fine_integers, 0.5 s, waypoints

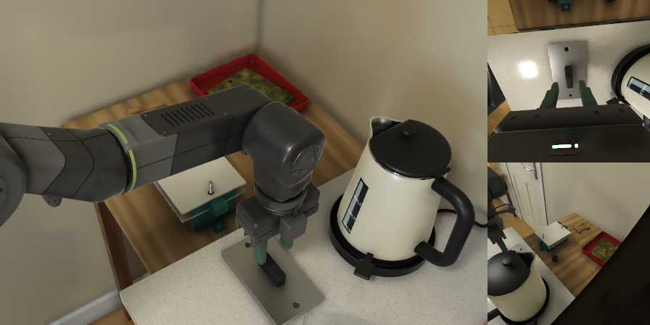R 208 -466 149, 1 -1 -100, 31 -95 1, 40. Camera -223 -273 838, 65 -21 -73, -28 -96 3
20807,-46607,14877,30957,4852,149,3976

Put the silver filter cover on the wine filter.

20630,-46658,9028,31033,4784,-16,3976
